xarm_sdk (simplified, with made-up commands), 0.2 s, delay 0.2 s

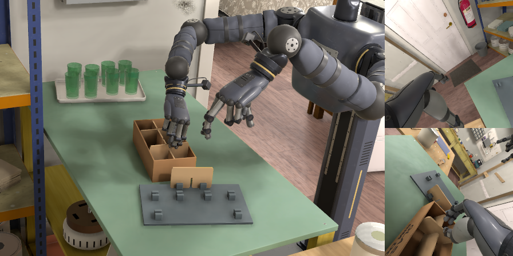R 612 -31 903, 27 1 -96, 20 98 7, 11, tips 13 35 124, 24 61 125, 6 62 126, -10 40 66, -21 39 59. L 702 344 1157, 0 0 -100, -100 0 0, 96, tips 15 12 123, 23 -106 124, 6 -106 125, -10 -40 67, -22 -39 60. Base. Camera 1432 1296 1771, -49 -74 -46, -85 51 9
right.set_servo_cartesian([612.5, -31.3, 903.3, 175.9, 15.0, 167.3])
right.set_gripper_position(99)
right.move_thumb(12.8, 35.0, 123.9)
right.move_index(23.8, 60.9, 125.2)
right.move_middle(6.1, 61.6, 125.6)
right.move_ring(-9.7, 40.4, 65.7)
right.move_little(-21.4, 39.2, 59.4)
left.set_servo_cartesian([702.2, 344.1, 1157.4, -179.8, 0.0, -89.9])
left.set_gripper_position(850)
left.move_thumb(15.1, 12.3, 123.0)
left.move_index(23.2, -105.6, 124.3)
left.move_middle(6.0, -106.2, 125.3)
left.move_ring(-9.9, -40.3, 66.6)
left.move_little(-21.7, -38.9, 59.5)
base.move(0.0, 0.0, 0.0)

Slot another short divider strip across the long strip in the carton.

right.set_servo_cartesian([613.4, -34.2, 889.7, 176.1, 13.8, 167.6])
right.set_gripper_position(185)
right.move_thumb(24.1, 24.5, 126.9)
right.move_index(23.7, 61.6, 125.1)
right.move_middle(5.7, 61.7, 124.9)
right.move_ring(-9.7, 40.4, 65.4)
right.move_little(-21.2, 39.2, 59.5)
left.set_servo_cartesian([706.7, 344.3, 1154.8, -180.1, 0.0, -89.9])
left.move_thumb(15.1, 12.0, 123.1)
left.move_index(23.1, -105.7, 124.2)
left.move_ring(-9.9, -40.4, 66.4)
left.move_little(-21.5, -38.9, 59.5)
base.move(0.1, 0.0, 0.0)
